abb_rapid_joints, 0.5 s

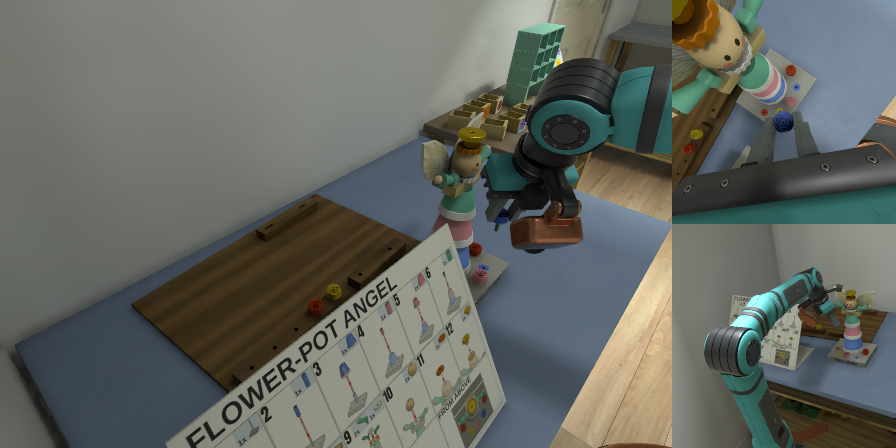R joints -12 -17 117 -20 66 -122, 537 29 207, 31 -26 -91, -64 -77 0, 24. Base. Camera 309 607 586, 59 -56 -58, -68 -73 1
MoveAbsJ [-12.0,-17.2,117.0,-20.4,66.1,-122.2], vmax, fine, tool0;
g_MoveTo 24.3;
Set_base [0.0,0.0,0.0];

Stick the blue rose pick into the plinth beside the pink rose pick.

MoveAbsJ [-1.0,-15.0,126.5,-15.3,48.3,-142.5], vmax, fine, tool0;
g_MoveTo 18.5;
Set_base [0.1,0.0,0.0];
